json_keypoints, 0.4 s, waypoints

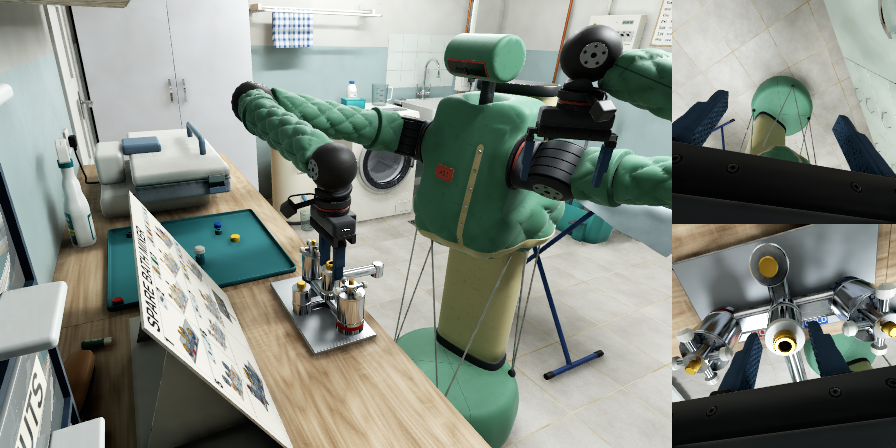R 721 80 958, 0 0 -100, -29 -96 0, 49. L 416 362 1156, -1 0 -100, 50 -86 0, 110. Base. Camera 1226 622 1384, -63 -66 -41, -73 68 2
{"right": {"points": [721.8, 79.8, 1078.4, 731.5, 112.5, 958.3, 711.2, 46.5, 958.5]}, "left": {"points": [417.2, 361.9, 1276.5, 449.1, 305.5, 1156.3, 383.7, 417.9, 1156.6]}, "base": [0.0, 0.0, 0.000]}

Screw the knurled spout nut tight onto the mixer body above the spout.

{"right": {"points": [722.6, 77.2, 1089.2, 732.2, 110.0, 969.1, 712.0, 44.0, 969.3]}, "left": {"points": [417.1, 361.6, 1276.6, 448.9, 305.4, 1156.4, 383.6, 417.7, 1156.8]}}
